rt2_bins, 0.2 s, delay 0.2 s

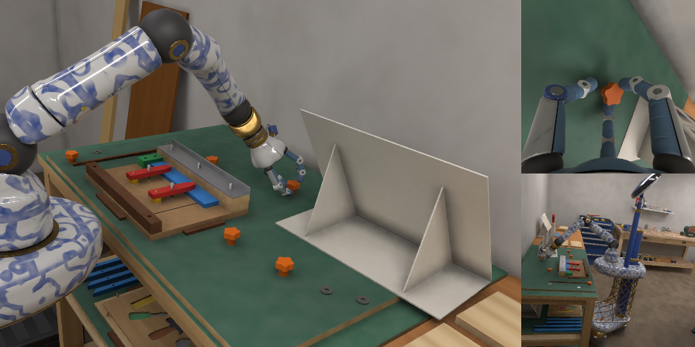R 724 -7 38, 56 -26 -79, 0 -95 32, 37, tips 0 -27 147, 23 13 147, -23 13 146. Base. Camera -133 -915 593, 59 71 -39, 79 -61 8

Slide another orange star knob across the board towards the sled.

0 117 134 129 128 126 128 185 128 128 128 128 128 128 128 128 128 128 128 128
